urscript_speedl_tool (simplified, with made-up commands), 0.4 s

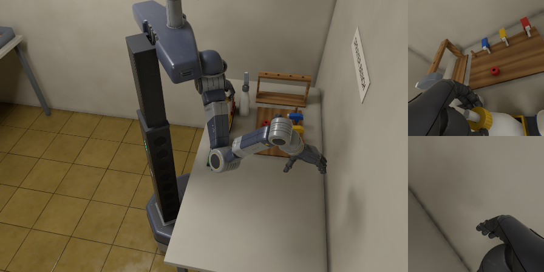R 321 919 755, 0 100 0, 99 0 14, 96, tips 15 -12 123, 21 106 124, 4 106 125, -13 107 122, -28 104 102. L 82 1128 1402, 0 100 0, -97 0 -26, 32, tips 15 -23 124, 24 -70 125, 6 -71 125, -10 -43 56, -22 -42 51. Base. Camera 1331, -2 71 71, 100 3 0

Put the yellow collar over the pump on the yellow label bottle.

right: speedl(in_tool([0.000, -0.001, 0.000, 0.00, 0.00, 0.00]), a=5)
right: rq_move(0)
right: set_thumb([0.000, 0.000, 0.000])
right: set_index([0.000, 0.000, 0.000])
right: set_middle([0.000, 0.000, 0.000])
right: set_ring([0.000, 0.000, 0.000])
right: set_little([0.000, 0.000, 0.000])
left: speedl(in_tool([-0.001, -0.002, 0.002, 0.01, -0.02, 0.96]), a=5)
left: rq_move(210)
left: set_thumb([0.000, -0.006, -0.001])
left: set_index([-0.004, 0.004, 0.000])
left: set_middle([0.003, 0.002, -0.001])
left: set_ring([0.000, 0.000, 0.000])
left: set_little([0.000, 0.000, 0.000])
set_base([0.000, 0.000, 0.000])
